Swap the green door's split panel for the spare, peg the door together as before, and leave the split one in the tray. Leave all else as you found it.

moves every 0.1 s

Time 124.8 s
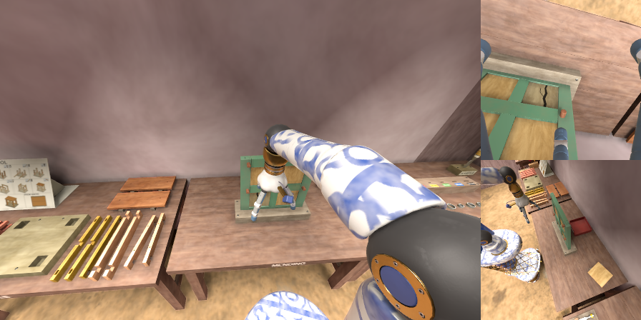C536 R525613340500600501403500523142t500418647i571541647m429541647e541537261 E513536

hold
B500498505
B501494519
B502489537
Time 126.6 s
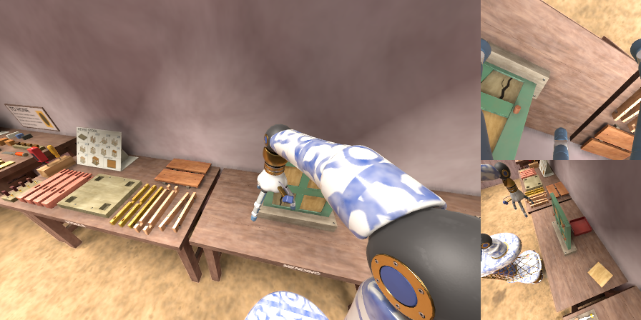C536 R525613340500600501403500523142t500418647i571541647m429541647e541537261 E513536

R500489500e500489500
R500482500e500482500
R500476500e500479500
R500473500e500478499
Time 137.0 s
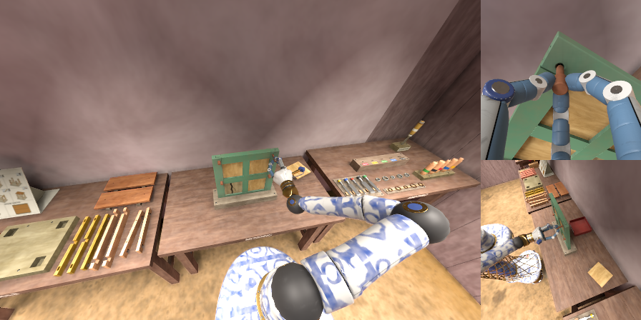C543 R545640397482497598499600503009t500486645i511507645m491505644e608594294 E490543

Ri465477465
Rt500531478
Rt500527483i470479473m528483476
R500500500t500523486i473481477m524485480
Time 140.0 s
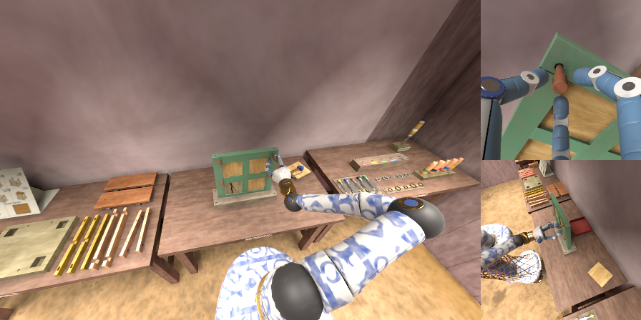C543 R545640398485500599499600500030t500477646i521512646m480511646e607594296 E490543

R504521481
R502537491t500501501i498499500m501500501
R501550498500499500500t500504499i493496498m506497498
R500555502500498500500t500501500i499499500m501499500
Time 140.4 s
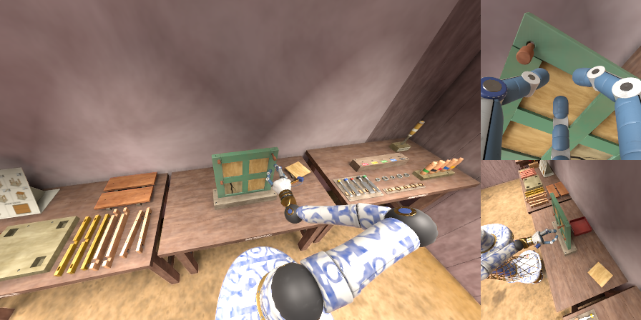C543 R546654393485499599499600501027t500478647i519511647m481511646e610606296 E490543

R498556508
R497553513499499500500m498501501
R497545513499499500500i501501500e492533515
R498533510e492524512
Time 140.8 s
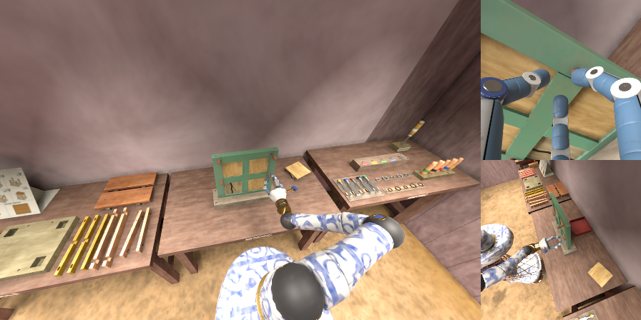C543 R545677398483499598499600501027t500479646i519511647m481510647e608625302 E490543

R499518506e496512506
Re498503503
hold
hold
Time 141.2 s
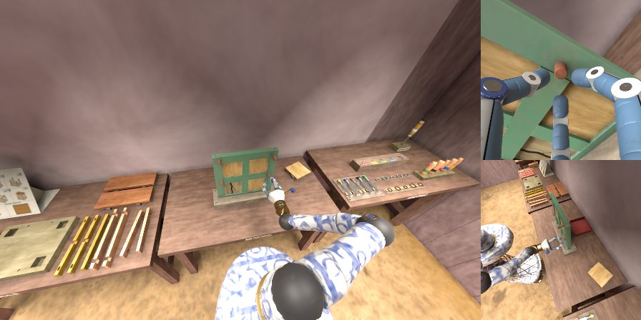C543 R545681399483500598499600500027t500479646i519511646m481511647e607628304 E490543

R500500508501499500500
R500500515503498500500
R499501517
R498500514
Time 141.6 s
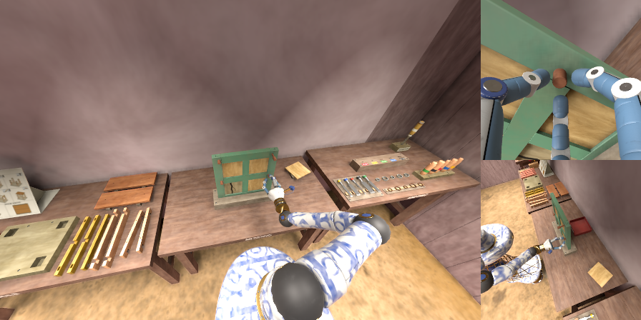C543 R544682404481497598499600503027t500479646i519511646m481511647e605630306 E490543

R498499508
hold
hold
Rt500502500i498499500m503499500
Rt500504500i496498500m504498500
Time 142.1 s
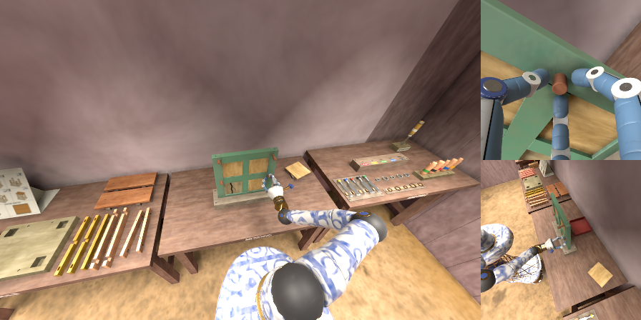C543 R544681406481497598499600503027t500479646i518511646m481510647e604630307 E490543

Rt500504500m504498500
Rt500504500i496498500m504497500
Rt500504500i496498500m504497500
Rt500505500i496497500m504498500
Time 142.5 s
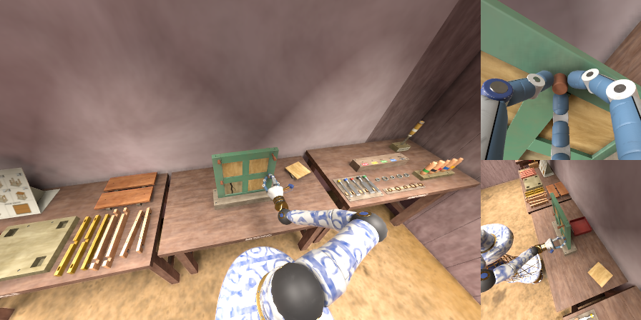C543 R544681406481497598499600503017t500483647i514508647m486508647e605630307 E490543

Rt500504498i495497497m505497497
Rt500516491i481489487m519489487
Rt500526483i469482474m530483474
Rt500527482i469482473m530483473
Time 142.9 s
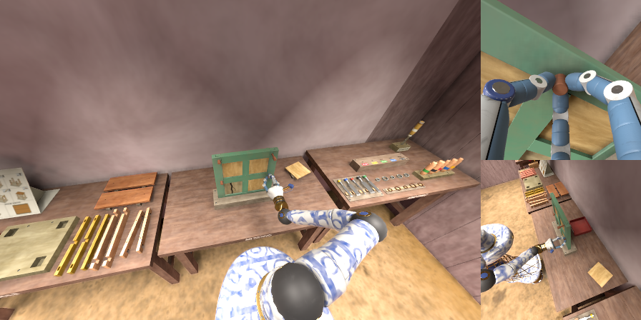C543 R544681407481497598499600503010t500486645i511507645m490505644e604630307 E490543

Rt500528480i467480470m532482471
Rt500529479i466479468m533481469
Rt500530478i465478465m534480467
R501501498t500531477i464477463m535480465
R502501494t500532476i464477462m536479464
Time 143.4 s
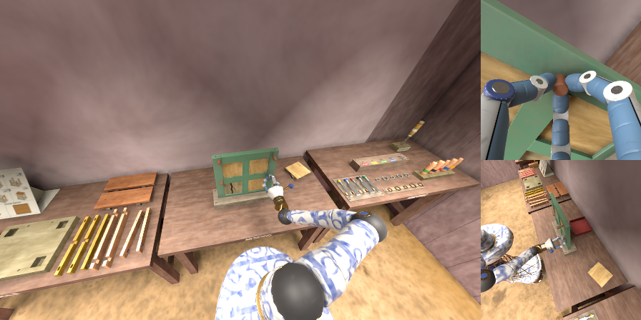C543 R544681406481497598499600503009t500487645i511507645m491505644e605630307 E490543

R503501488
R503500484
R503500482
R503500482
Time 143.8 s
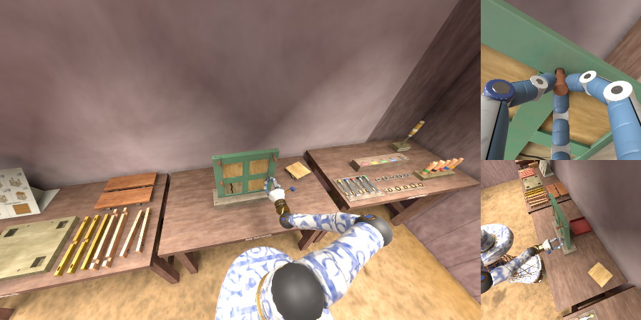C543 R545682401481497598499600503009t500487645i511508645m491505644e606629304 E490543

R503500485
R502500489500501501500
hold
R500500498500500500500t500529479i466477466m533481468
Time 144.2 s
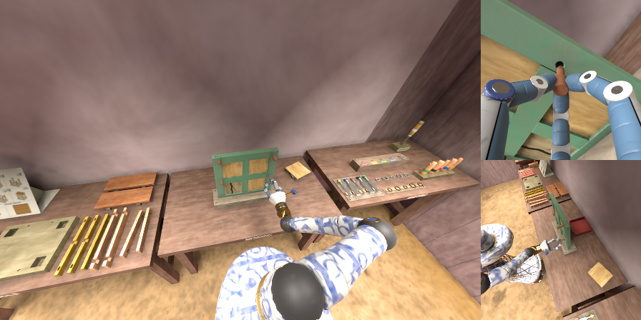C543 R546682397482497598498600503009t500487645i511508645m491506644e608630302 E490543

Rt500524484i471479474m528484476
Rt500523486i473480477m526485479
R500499503499500500500i473480476
R498497508496501499500t500524485i472480476
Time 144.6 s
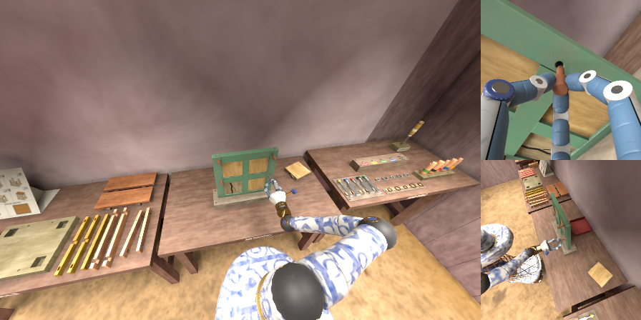C543 R546682398482499598499600501009t500486645i511507645m491505644e608629302 E490543

R497497511496501498500
R497498512497500499500
R499499510498500500500t500525484i471480474m528484477
R499499507t500528480i468478469m531482472
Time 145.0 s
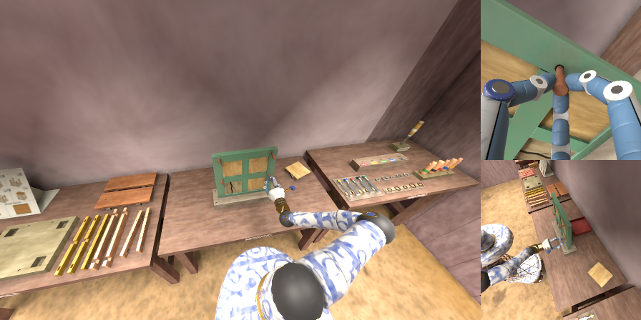C543 R545681402482503598500600497009t500486645i511507645m491505644e606626305 E490543

Rt500531477i465476463m534480467
Rt500532476i464476461m535479465
Rt500533475i463475459m536479463
R499501502501501500500t500518489i478485483m521488484
R500501498502501500500t500499500i500500501m501500500
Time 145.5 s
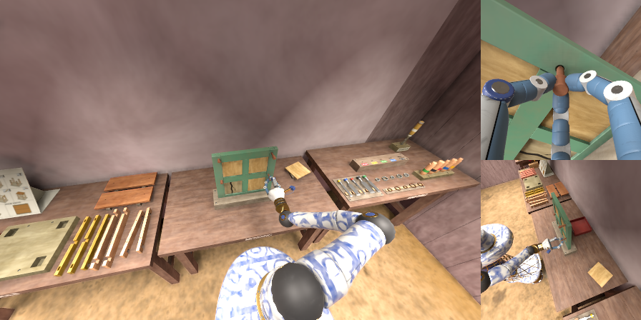C543 R545681401483502599500600498010t500486645i511507645m491505644e606626305 E490543

R500501497502501500500t500499500i501500500m499500500
Rt500499500i501501500m499501500
R500500499t500499499i501501499m499501499
Rt500498500i501501500m498501500
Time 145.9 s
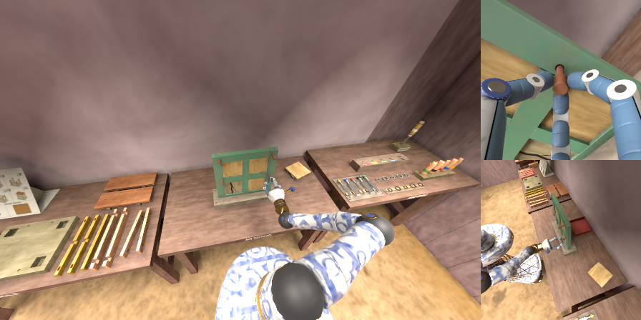C543 R545681401484501599500600499015t500483645i514509645m489507644e607628304 E490543

Rt500494500i505502500m493504501
Rt500494501i507503501m492505502
Rt500496501
Ri503501501
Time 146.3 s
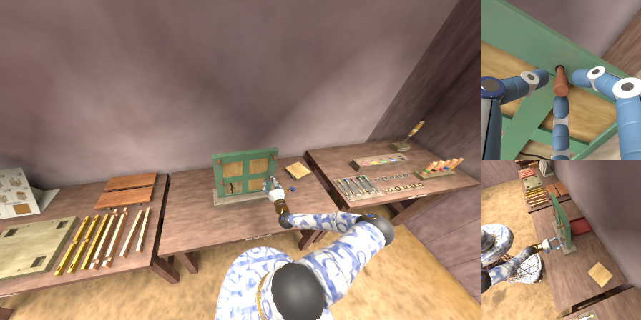C543 R545681401484501599500600499029t500477646i520512646m481511646e607628304 E490543

R501499494
R501499484
R495496480497499500500
R482492485493499499500
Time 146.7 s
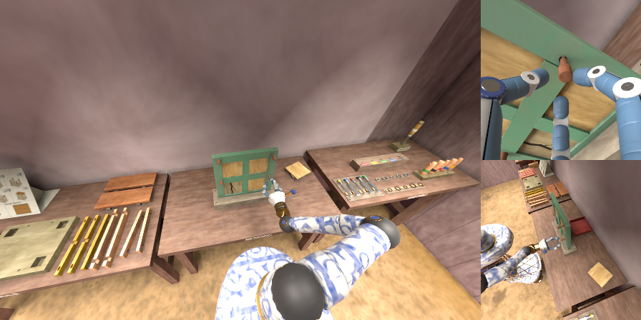C543 R543680395483504598500600496030t500477646i520511646m481511646e608626302 E490543

R468487491488499498500t500501500i498499499m502499500e492473518
R457484494485498498500t500507497i490494495m509494496e485464528
R452482494484497498500t500502500i497498499m503498499
R450482493483497497500t500508497i490494495m510494495
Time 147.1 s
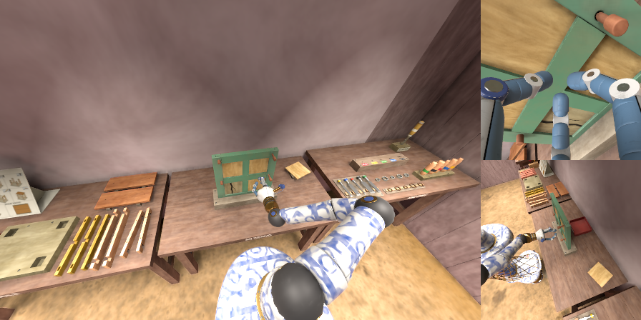C543 R525674391481525595503597475019t500481645i514508644m486508644e602614312 E490543

R449485493485498497500t500497502i505503503m495503503
R448489493489498498500i505503503m495503503
R449495494495497500500
R449502495502497501500m497502501
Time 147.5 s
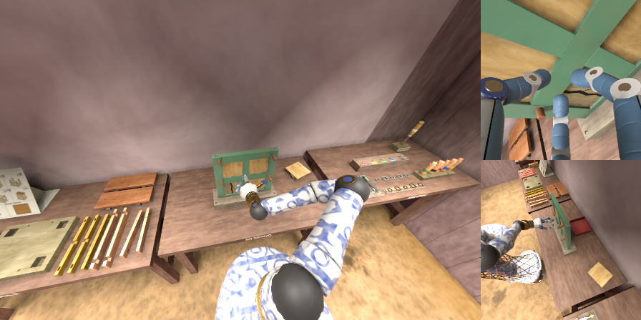C543 R502670389478537590506593464026t500479646i518510647m482510647e589606326 E490543

R452510496508498502500e462535534
R456516497514498503500
R461519498517498504500
R465520497518498504500
